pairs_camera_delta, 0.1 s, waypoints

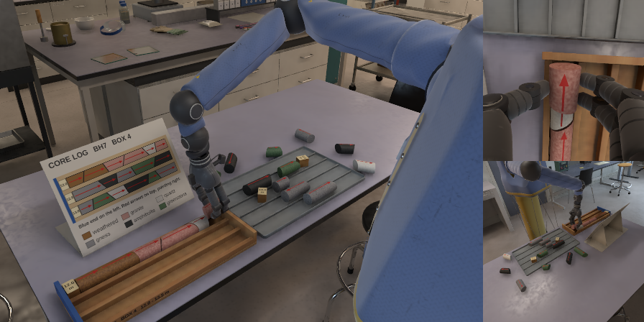R -94 141 1287, 13 78 61, 65 40 -65, 36, tips 0 -29 176, 15 29 178, -15 29 178. Base. Camera 857, 0 -86 -51

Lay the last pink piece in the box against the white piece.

position x=+3 y=+5 z=+6 rotation rx=-4.3 ry=-2.7 rz=+4.5 grip=-14 thumb thumb_x=+0 thumb_y=+28 thumb_z=-12 index index_x=+0 index_y=-23 index_z=-8 middle middle_x=+0 middle_y=-24 middle_z=-8 | base forward=+0 left=+0 turn_left=+0.0
